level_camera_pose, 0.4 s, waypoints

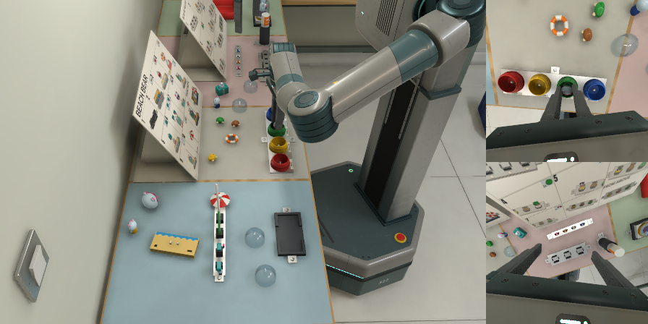R 23 875 1560, 0 100 -1, 46 1 89, 128. L 119 1017 1162, 0 100 0, -27 0 96, 26. Base. Camera 1061, 1 72 69, 100 -1 0
R506719640500600499546501589128 L530754541500600500473500596026 B500500500

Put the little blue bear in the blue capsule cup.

R505719639 L530753540500600500473500596042
